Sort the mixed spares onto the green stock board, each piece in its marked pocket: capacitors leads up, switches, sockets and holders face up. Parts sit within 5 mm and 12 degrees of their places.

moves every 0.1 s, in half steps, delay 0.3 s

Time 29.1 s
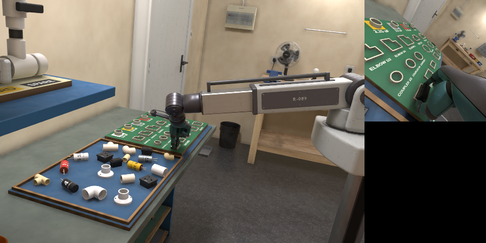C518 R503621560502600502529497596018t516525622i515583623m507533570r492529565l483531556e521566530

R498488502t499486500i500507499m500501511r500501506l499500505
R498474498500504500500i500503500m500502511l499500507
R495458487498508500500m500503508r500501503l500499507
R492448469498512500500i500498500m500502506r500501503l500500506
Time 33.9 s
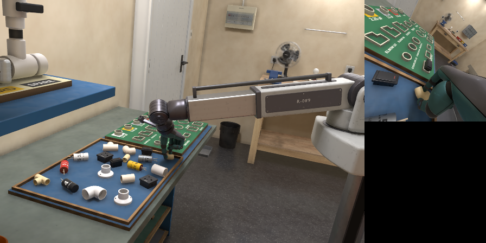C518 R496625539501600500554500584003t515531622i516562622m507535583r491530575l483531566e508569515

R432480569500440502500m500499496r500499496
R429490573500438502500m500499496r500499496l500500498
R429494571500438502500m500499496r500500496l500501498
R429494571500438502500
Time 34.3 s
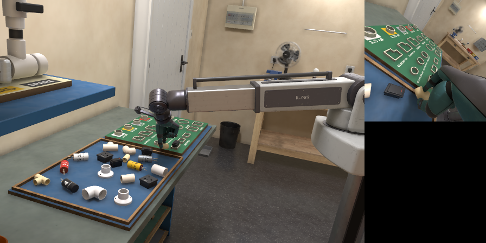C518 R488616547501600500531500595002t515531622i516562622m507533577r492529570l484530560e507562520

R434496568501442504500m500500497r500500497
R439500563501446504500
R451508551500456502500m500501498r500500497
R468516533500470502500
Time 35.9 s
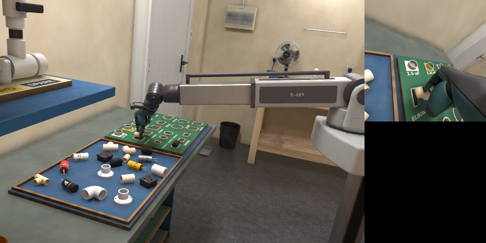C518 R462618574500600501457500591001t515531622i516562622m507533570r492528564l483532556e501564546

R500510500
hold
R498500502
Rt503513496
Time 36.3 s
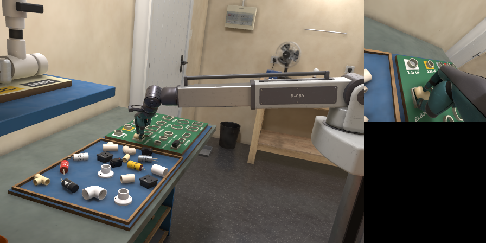C518 R462620574501600502460499592001t515531622i516562622m507533570r492528564l483532556e500566545

hold
R500500500
hold
hold
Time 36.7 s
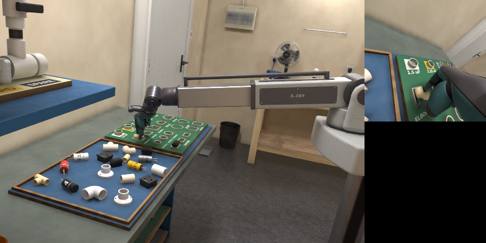C518 R462620574501600502460499592001t515531622i516562622m507533570r492528564l483532556e500566545

R498500500t502507498i501495499r500500499
R498500500500498500500t500501500i500499500r500500499
Rt500499500i500501500r499500500l500500499
Rr499500500l500500499
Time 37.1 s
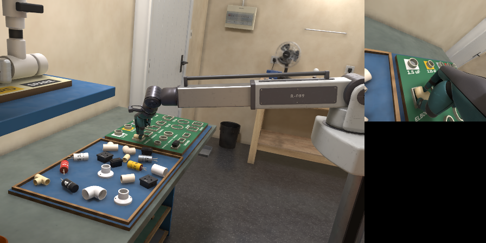C518 R462620574501600502460499592001t515531622i516562622m507533570r492528564l483532556e500566545

Rt501498500r500500499l500500501
Ri500501500r501500500l500500501
Rt500494500i499504500m500500501
R500498498t500490500i499509500m500502505r500501505l500499505
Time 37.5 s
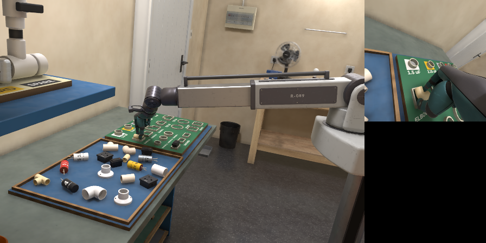C518 R462620574501600502459498591003t515530622i516564623m507533570r491528564l483531556e500566545

R499488494t500488500i499509500m500501510r499501505l500500509
R497476486t500494500i500506500m500500509l500501510
R490474461498496500500t500499500i500502500m499502509r499502508l500501504
R485478434498492500500t500502500m499502507r500502507l500501502
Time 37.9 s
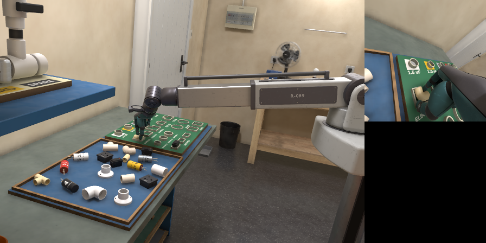C518 R462620573501600502459498591014t515523622i515570623m507534573r492529567l483531559e500566545

R480486408500490500500m500502504r500501504l500501502
R476492393500488500500m500501503r500501503l500501505
R475498385498486500500
R474502383498484500500l500500504
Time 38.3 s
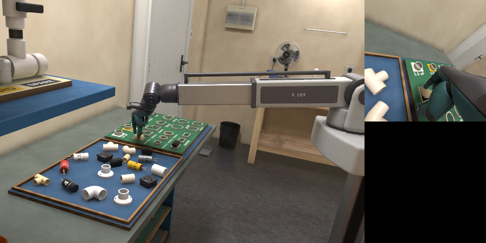C518 R460616566500600501457499590019t515520622i515574623m506535584r491531575l482532565e500562539

R474504383498484500500l500500501
R475504385498486500500l500500501
R477504396498488500500
R480506410498488500500
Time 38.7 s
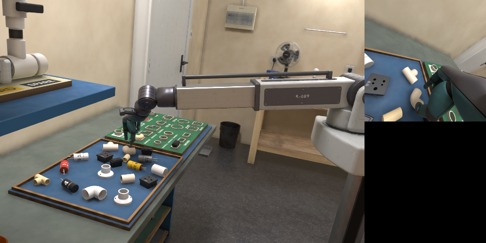C518 R455615539500600501447499585019t515521622i515574623m506536586r491532578l482532570e497561520

R484508432498492500500
R489510453498494500500
R494506479
R499502494
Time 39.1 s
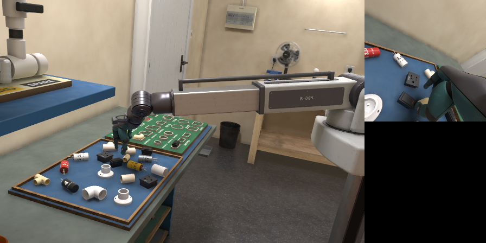C518 R451616520500600501441499581019t515521622i515574623m506536586r491532579l482532570e495562503

hold
R500500502
hold
hold
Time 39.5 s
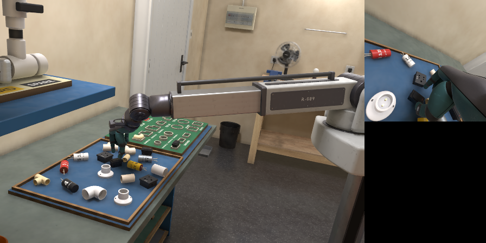C518 R449617513500600500439500579019t515521622i515574623m506536586r491532579l482532570e494563498

hold
R501500504
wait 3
R500508502
R500520502500500498500
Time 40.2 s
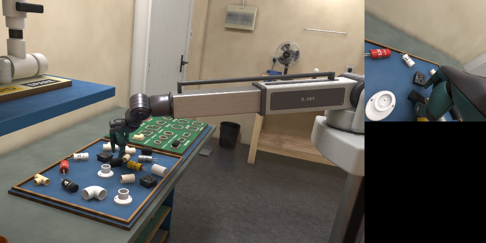C518 R449617514500600500439500579019t515521622i515574623m506536586r491532579l482532570e494563498

R500530502
R500534502
R500530502
R500520502
R500510502
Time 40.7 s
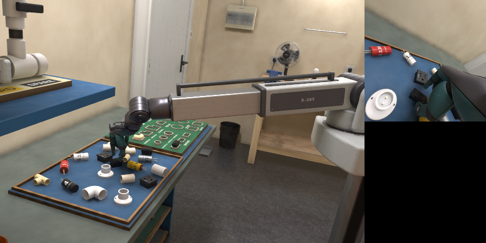C518 R450620514501600500439500579019t515521622i515574623m506536586r491532579l482532570e493566498

hold
hold
hold
Rt500504500i500493500
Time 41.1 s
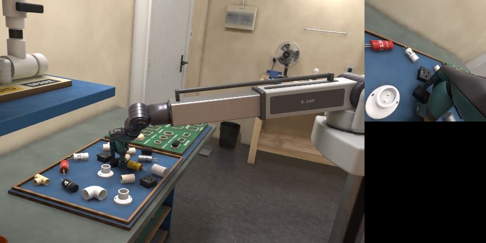C518 R450625514501600500439500579019t515521622i515574623m506536586r491532579l482532570e494570498

Rt500505500i500491500
Rt500505500i501492499
Rt500504500i501494499
Rt500504500
Rt500504500i500501500
Rt500501500i499505501
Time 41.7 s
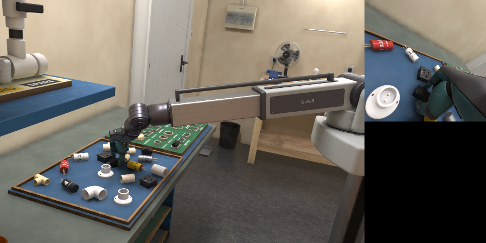C518 R450625514501600500439500579010t515526622i515566623m506536586r491532579l482532570e494570498

Rt500504498i500501500m500500499r500499498
Rt501510497i501493499m500499496r500499496l501499497
Rt501512496i502488498m500498496l502499496
Rm500498496r500499496
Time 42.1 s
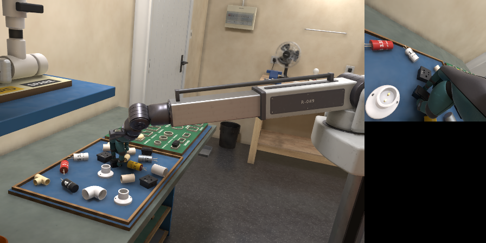C518 R450625514501600500439500579007t515529622i515566622m506536586r491532579l482532570e494570498

Rm500498496r500499496l502499496
R498492502t501511497i501489497m500499496r500499496l501499496
R500478502i501489498m501499496r500499496l501499496
R508458509500498500500m501499496r500499496l501499496
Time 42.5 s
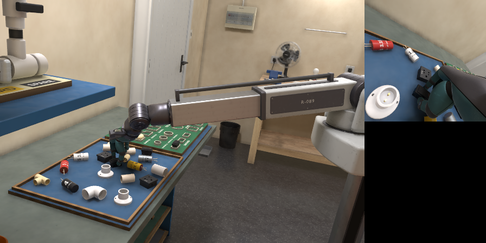C518 R450625514501600500439500579003t515532621i516565623m506534582r492531575l483531566e494570498

R519442523500494500500m500499496r500499496
R535438542500490500500m500499496r500499496l500500498
R553450561500486500500t501512496m500499496r500499496
R564466575500482500500
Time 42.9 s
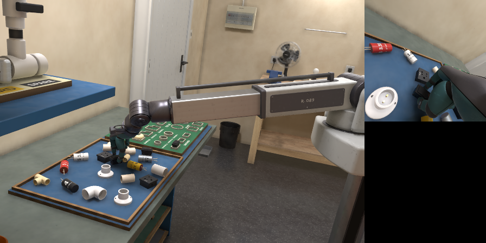C518 R450621514501600500438500579002t515532621i516564623m507533577r492529571l484530561e494566498

R571482582500480500500m500500497r500500496l500501499
R574492585500478500500
R579498590500478500500
R580500592500478500500
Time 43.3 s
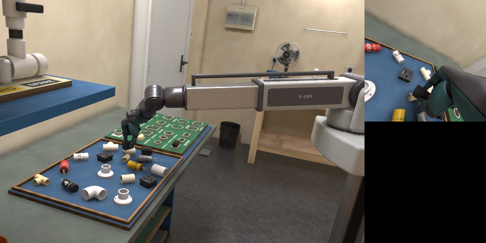C518 R460611526500600500431500572001t515531622i516564622m507532573r492528567l483530559e506557510

R582500594500478498500m500500499r500501497l501501500
R582500594500476498500
R582500596500476500500
R582500596500478500500
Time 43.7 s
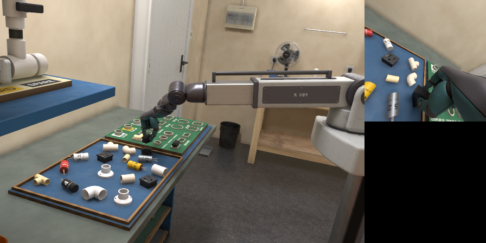C518 R476610544500600500420500560002t515531622i516564622m507532571r492528565l483530557e525556529

R582500594500478500500
R576508587500478498500
R569518578500480498500
R551530559502486500500
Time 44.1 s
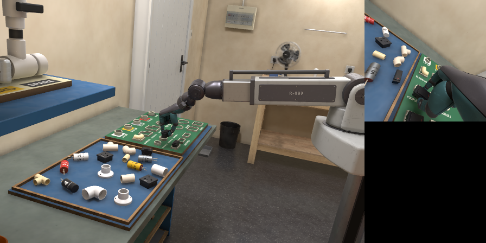C518 R494609564500600500411500546002t515531622i516564622m507532570r492529564l483531556e544556548

R527536533502492500500
R509530515
R503516504
hold
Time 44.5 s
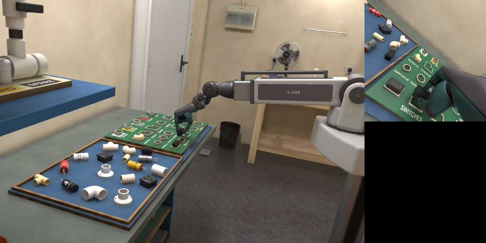C518 R508613579500600500406500533002t515531622i516564622m507532570r492529564l483531556e558558564

hold
hold
hold
hold
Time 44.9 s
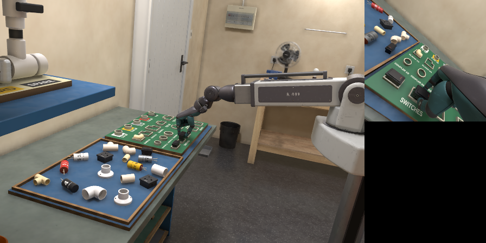C518 R510617581500600500405500532002t515531622i516564622m507532570r492529564l483531556e559561565

R496500499
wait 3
R498504500
R498508502498502498500
R497510505497504496500
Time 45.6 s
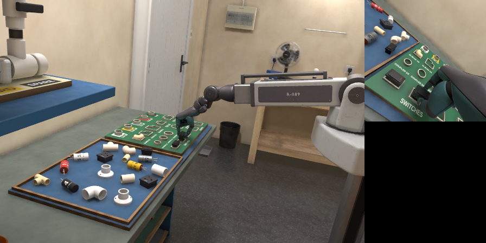C518 R509617581500600500405500532002t515531622i516564622m507532570r492529564l483531556e558561565

R497510505
R498512500
R500512500
R500512500
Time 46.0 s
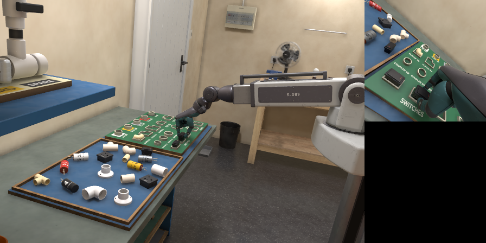C518 R509618581501600499406502533002t515531622i516564622m507532570r492529564l483531556e558562566

R498510500
R498506500
hold
hold
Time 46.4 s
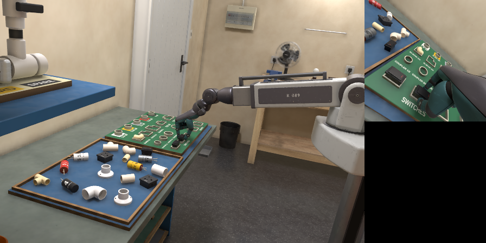C518 R509621581502600499406502533002t515531622i516564622m507532570r492529564l483531556e557564566

R500500500500498500500t501506498i501495499r500500499
Rt500501500i500499500r500500501l500500501
R498500500t500499500i500501500r499500500l499500500
Rr500500499l500500499
Rt500499500i500501500r500500499l501500500
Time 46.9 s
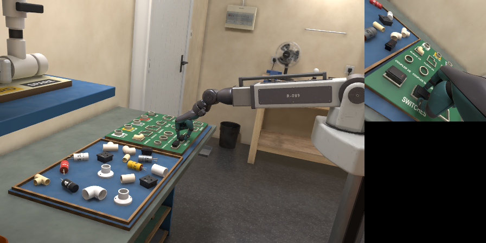C518 R509621581502600499406502533002t515531622i516564622m507532570r492529564l483531556e557565566

Ri499501500l501500500
Rt500495499i499506500m500500501r500500501l500500501
R498498500t500492500i499508500m500500506r500500503l500500506
R498486500t500494500i500507500m499502510r499501510l500500510
R495472495i500503500m500501508l500499508
R479460478507500496500m500501503l499501505
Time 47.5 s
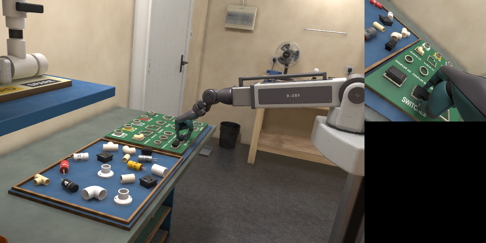C518 R509621581502600499405502533007t515528622i515567623m507532571r492529564l483531556e557564566

R461456457515498495500m500501503r500501503l499502504
R438464435525494493500m500501503r500501503l500502504
R423476420531492490500r500501503
R414488409533490489500m500501503
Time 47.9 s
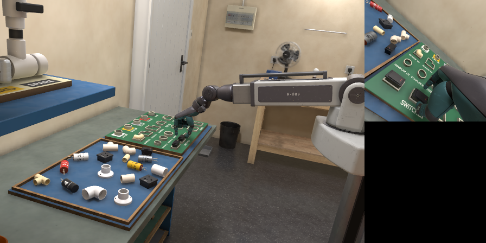C518 R508616580503600501406502533016t515522622i515573623m507533580r492530574l482531565e556560564

R414496407533490491500m499501503l500500501
R416500407535490493500m499501503l500500501
R416502409535492493500m500501503l500500501
R417504411533492493500m500501502l500500501
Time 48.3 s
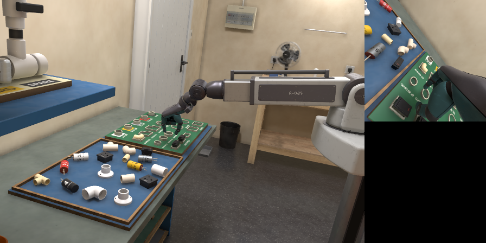C518 R496610567508598518404502529017t515522622i515573623m507534583r492531577l482532569e541556545

R419506412531490494500m500501501l500500501
R424510415531490494500
R427514421530492496500
R435520431526492497500
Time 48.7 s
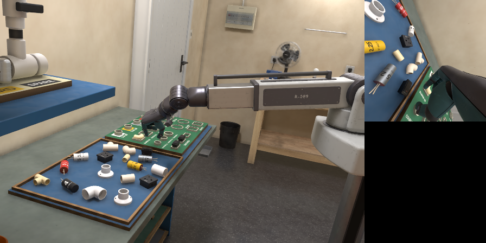C518 R476610546512588545403501523018t515522622i515573623m506536587r492531578l482532570e522559521

R448524443522494496500
R466530462516496497500
R479532478508498500500
R490520492504498501500
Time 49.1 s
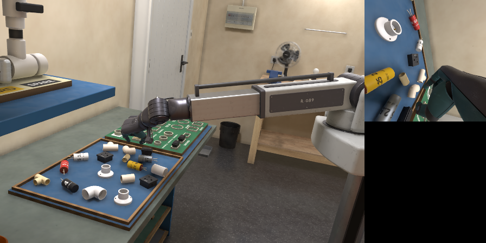C518 R461612530511576564401500517018t515522622i515573623m506536587r492531578l482532570e507567500

R498508498
hold
hold
hold
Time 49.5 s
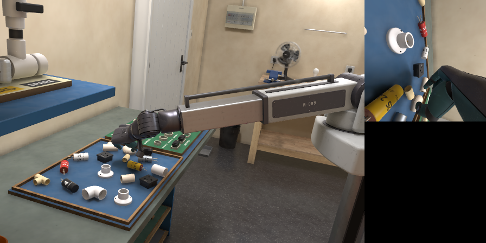C518 R456617525511571570401500516018t515522622i515573623m506536587r492531578l482532570e502574492

hold
R501500504
hold
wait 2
R498510502
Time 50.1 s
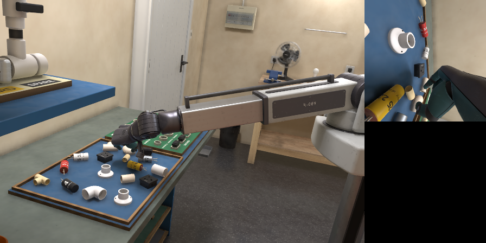C518 R456617525511570570401500515018t515522622i515573623m506536587r492531578l482532570e502574493

R498522502
R498534502498498500500
R498538502
R501534504
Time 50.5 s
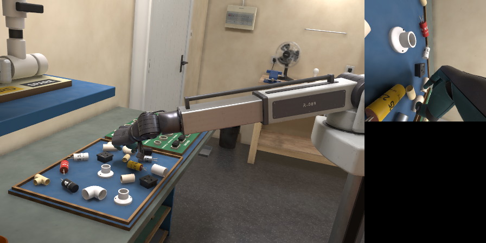C518 R456619525511570570401500515018t515522622i515573623m506536587r492531578l482532570e502574493

R500524502
R500512502
hold
hold
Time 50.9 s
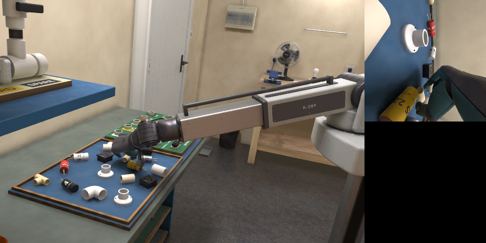C518 R456626525510571570401500514018t515522622i515573623m506536587r492531578l482532570e502581493

hold
Rt500503500i500495500
Rt500505500i500493500
Ri500493499
Rt500504500i501494499
Rt500504500
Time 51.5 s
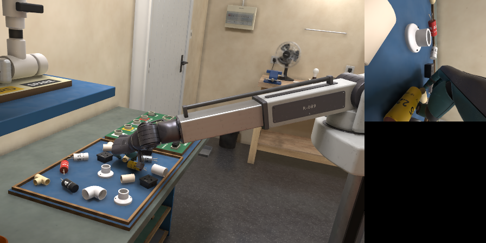C518 R456627525510571570401500514017t515522622i515572623m506536587r492531578l482532570e502582493

Ri500501500
Rt500504500
Rt500504500
Rt500505500
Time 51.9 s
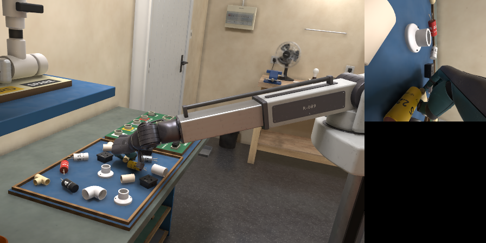C518 R456627525510571570401500514007t515528622i516564622m506536587r492531578l482532570e502582493

Rt500499500i500502501
Rt500503499i500499500m500500499r500500499
Rt501506498i501497500m500498496r500499496l501499497
R498492502t501508498i501495499m500498496l502499496
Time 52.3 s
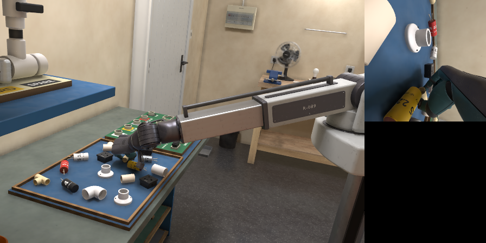C518 R456627525510571570401500514005t515531622i515566622m506536587r492531578l482532570e502582493

R498478502t500505499i500496500m500498496r500499496
R504460509492504502500i500495499m500498496r500499496l501499496
R513442524478510504500t500504499m500498496r500499496
R522442540465516507500m500499496r500499496l501500497
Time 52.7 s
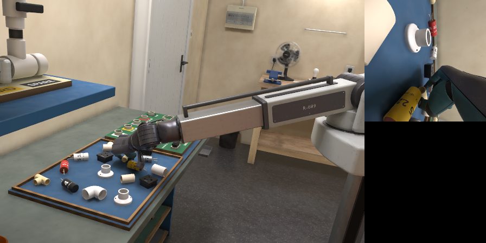C518 R456626525510571570401500514002t515534621i516567623m506535584r492530575l482531567e502581493

R529454553453522509500t501505498r500499496
R534470558446524515500t501507498i501494499m500500497l501501498
R537484562444526517500t501508498i501493499m500500497r500500496
R537490564445526519500i501492499m500499496r500500496l501500498
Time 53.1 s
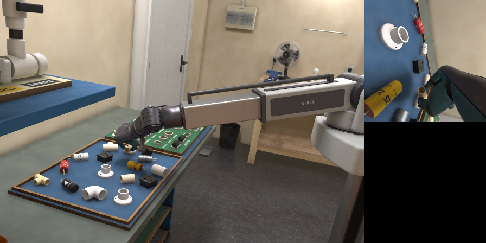C518 R458618528511577562402500519001t515533622i515566623m506533580r492529572l483530563e504569500

R537494564445526523500m500499496r500500496l500500498
R539496562448526525500t500508497i501491498m500499496r500500496l500500498
R541498561448526527500t500509497i501491498r500500496l500500498
R541498561451524530500m500500497
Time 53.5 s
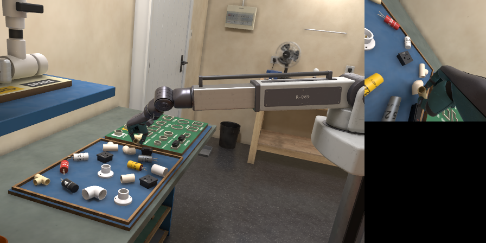C518 R466613540509597521407500538000t515534622i515566623m506533575r492529568l483531560e513560522

R541500561451524532500t501509497
R542502559454526534500l501500500
R542504559454526536500
R539508553460524535500t502510496i502490498
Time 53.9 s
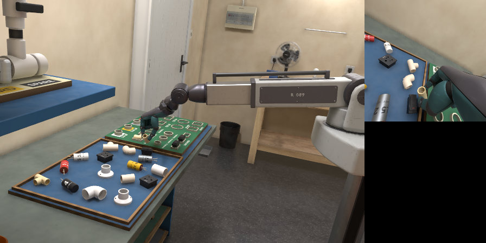C518 R474612551490598484416500554000t515534622i515566623m507532572r492529565l483531557e528560543

R531512545465520531500t502511496
R523514532476516525500
R515518522485510515500i501489498
R508516511491506508500
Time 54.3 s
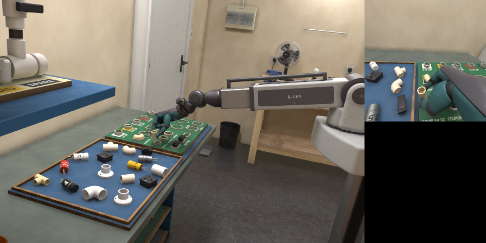C518 R481613562462583459427500568000t515534622i515566623m507532570r492529564l483531557e545567558

hold
hold
hold
hold
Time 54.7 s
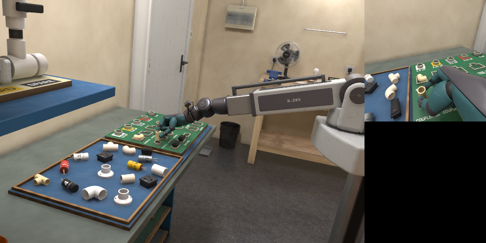C518 R484615566449572453433500574000t515535622i516566623m507532570r492529564l483531557e553574562

hold
hold
R498502498
hold
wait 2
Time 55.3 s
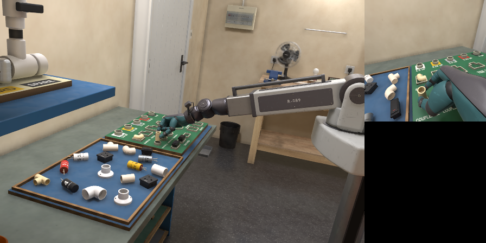C518 R485615566448571453433500574000t515535622i515566623m507532570r492529564l483531557e553575562

R500502502500500502500
R502506502502500502500
R504510499502500502500
R502512500
R500512500
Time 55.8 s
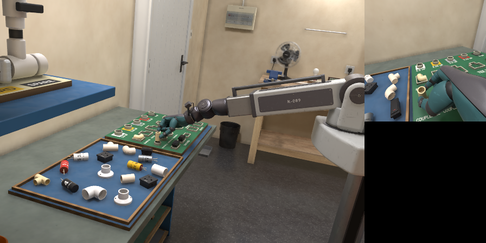C518 R485616566447571453433500574000t515535622i515566623m507532570r492529564l483531557e553575562

R498512500
R498512500
R498512500
R498510500
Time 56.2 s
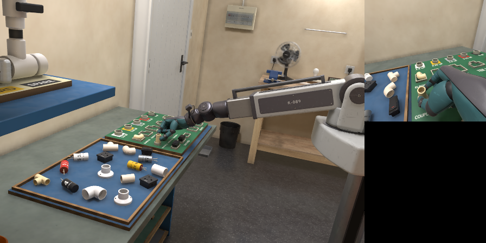C518 R485618566447571453433499574000t515535622i515566623m507532570r492529564l483531557e554577562

hold
hold
R500500502
Rt500509497i501490498
